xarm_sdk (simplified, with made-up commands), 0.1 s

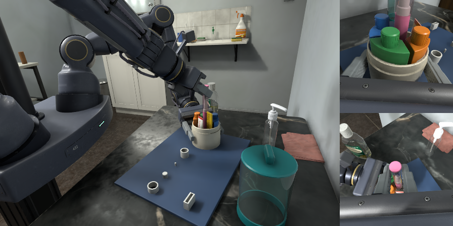R 509 92 179, 56 53 -63, 68 -73 0, 18. L 513 92 42, 42 -87 -26, -90 -43 0, 88. Base. Camera 526 -465 365, -20 89 -41, 98 18 -8
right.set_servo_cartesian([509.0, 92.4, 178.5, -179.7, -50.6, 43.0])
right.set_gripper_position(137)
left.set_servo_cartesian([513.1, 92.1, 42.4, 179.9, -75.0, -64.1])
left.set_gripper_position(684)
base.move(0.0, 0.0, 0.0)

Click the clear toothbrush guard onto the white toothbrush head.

right.set_servo_cartesian([507.8, 91.6, 177.7, -179.6, -50.2, 42.9])
right.set_gripper_position(70)
left.set_servo_cartesian([513.6, 92.1, 42.4, 180.0, -75.1, -64.2])
left.set_gripper_position(626)
base.move(0.0, 0.1, 0.0)
